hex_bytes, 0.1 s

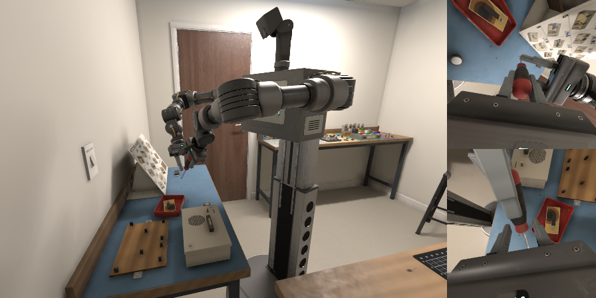R -182 342 908, 34 82 -45, -80 0 -60, 44. L -159 304 878, -39 75 53, -45 -66 60, 29. Base. Camera 518, 0 27 96, 100 0 0

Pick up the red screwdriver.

80080080080080080098D800800800800800800FD7800800800
